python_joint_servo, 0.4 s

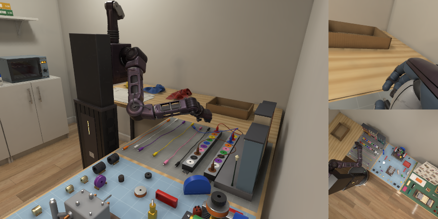R joints -37 24 69 101 82 -62 -12, 216 -526 55, 42 29 -86, 78 -60 18, 9, tips 14 24 90, 15 55 91, 5 37 63, -8 34 55, -18 33 50. Torso joints 663. Base. Camera -732 -964 490, 75 56 -35, 61 -79 3
arm.servo_j([-0.642, 0.417, 1.198, 1.755, 1.431, -1.089, -0.206])
arm.gripper.move(0.009)
arm.move_thumb(0.014, 0.024, 0.090)
arm.move_index(0.015, 0.055, 0.091)
arm.move_middle(0.005, 0.037, 0.063)
arm.move_ring(-0.008, 0.034, 0.055)
arm.move_little(-0.018, 0.033, 0.050)
torso.move(0.663)
base.move(0.000, 0.000, 0.000)

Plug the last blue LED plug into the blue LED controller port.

arm.servo_j([-0.772, 0.407, 1.162, 1.746, 1.478, -1.082, -0.119])
arm.move_thumb(0.015, 0.024, 0.090)
arm.move_middle(0.005, 0.036, 0.063)
arm.move_ring(-0.008, 0.034, 0.056)
arm.move_little(-0.017, 0.032, 0.049)
torso.move(0.664)
